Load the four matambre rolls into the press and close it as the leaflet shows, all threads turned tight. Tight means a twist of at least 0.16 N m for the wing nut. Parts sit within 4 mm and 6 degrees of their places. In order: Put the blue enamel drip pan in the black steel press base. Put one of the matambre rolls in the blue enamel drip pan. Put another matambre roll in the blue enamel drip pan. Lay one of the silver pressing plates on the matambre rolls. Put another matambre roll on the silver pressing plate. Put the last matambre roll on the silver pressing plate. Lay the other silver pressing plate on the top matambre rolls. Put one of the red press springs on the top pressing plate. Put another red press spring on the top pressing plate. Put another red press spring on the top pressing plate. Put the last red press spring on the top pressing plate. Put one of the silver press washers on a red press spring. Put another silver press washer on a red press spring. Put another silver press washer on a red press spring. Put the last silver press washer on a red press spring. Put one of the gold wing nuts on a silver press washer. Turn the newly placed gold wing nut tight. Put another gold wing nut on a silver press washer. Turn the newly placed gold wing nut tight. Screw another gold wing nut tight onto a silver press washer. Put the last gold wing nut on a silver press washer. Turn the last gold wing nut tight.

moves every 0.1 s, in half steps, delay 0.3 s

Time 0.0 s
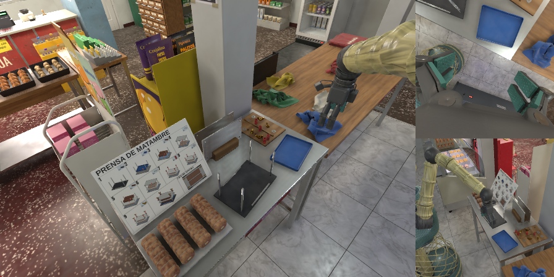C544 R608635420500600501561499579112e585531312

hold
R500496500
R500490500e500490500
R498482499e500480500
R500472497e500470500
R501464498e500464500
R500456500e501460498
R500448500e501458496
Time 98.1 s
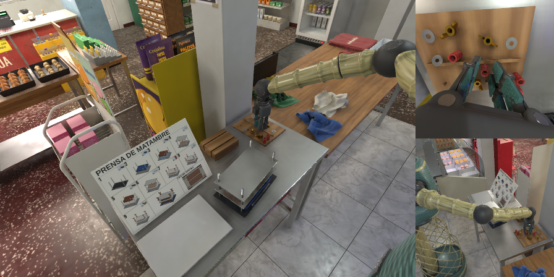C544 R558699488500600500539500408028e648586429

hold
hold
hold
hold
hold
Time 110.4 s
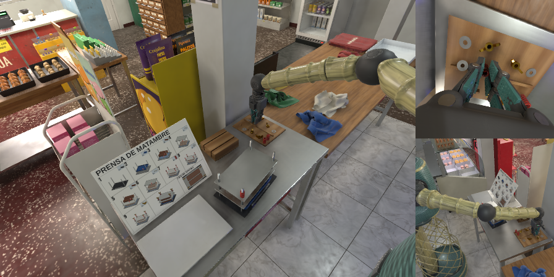C544 R554699503500600500568500427012e636592429

hold
R500476500
R497454496
R489444477500504500500
R479448453500508500500
R467450432500510500500
R460454415498512499500
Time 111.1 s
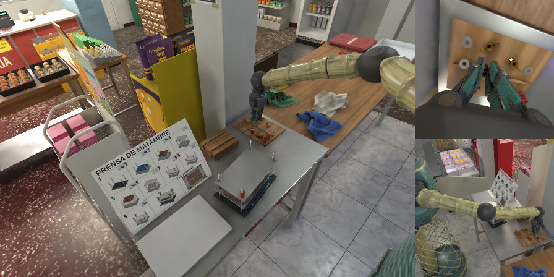C544 R554693502500600500567500426012e639587430

R458458407498514499500
R457462404498516499500
R455464403498516499500
R455464403497516501500e498478499
R455466403498518499500e496482498
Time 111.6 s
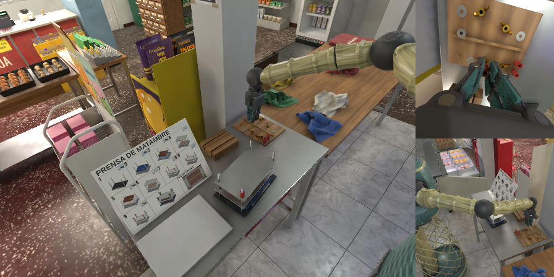C544 R544680481500600501559501419012e643576430

R455466403498518499500e487476498
R453466402498518499500e479474498
R454466405500518500500
R457470404500518500500
R455468403497518501500
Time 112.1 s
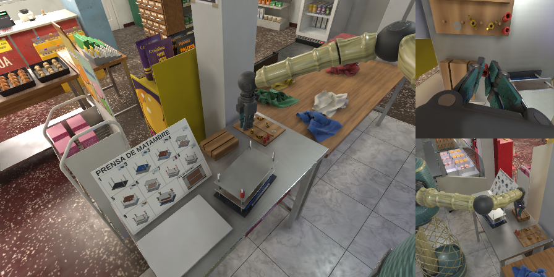C544 R532671455500600500545500411012e641569429

R454468405498518499500
R456470406498518499500
R455470403498518499500
R455472403500516500500
R455472403500516500500e453480492
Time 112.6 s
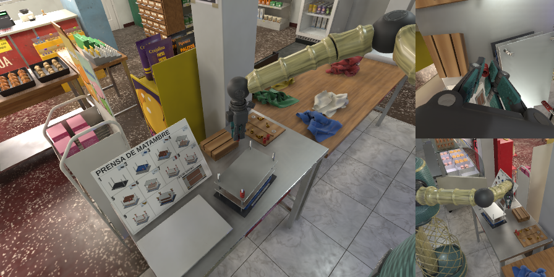C544 R520662429500600500528500404012e632561428

R455472403500516500500e451484491
R455478403498514499500
R456482406498514499500
R461492417499512502500
R470502435499508502500
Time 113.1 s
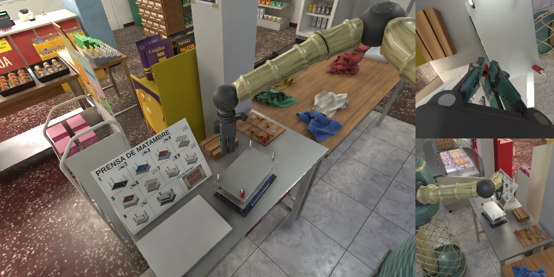C544 R508655402500600501513501401012e617555425

R485516463
R495526488
R500520500
R500506500500502500500
hold
